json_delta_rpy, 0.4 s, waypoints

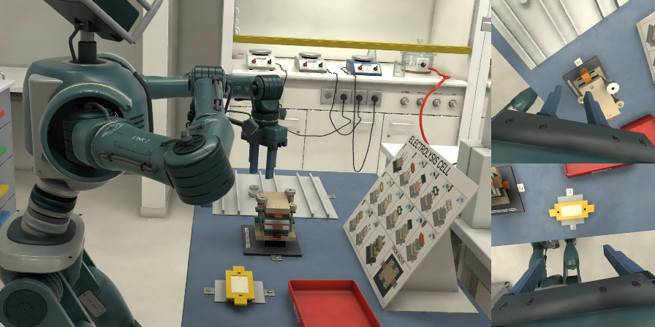R 256 -202 216, -1 0 -100, 0 -100 0, 110. L 434 108 155, 0 1 -100, 60 -80 -1, 42. Base. Camera 128 -1343 619, 17 94 -29, 99 -16 5

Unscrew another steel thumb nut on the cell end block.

{"right": {"position": {"x": -0.3, "y": 0.2, "z": -0.5}, "rotation": {"roll": 0.2, "pitch": -0.5, "yaw": 0.0}}, "left": {"position": {"x": -10.8, "y": -87.8, "z": -2.5}, "rotation": {"roll": -0.3, "pitch": -0.2, "yaw": -48.9}}, "base": {"forward": -0.1, "left": -0.1, "turn_left": 0.0}}
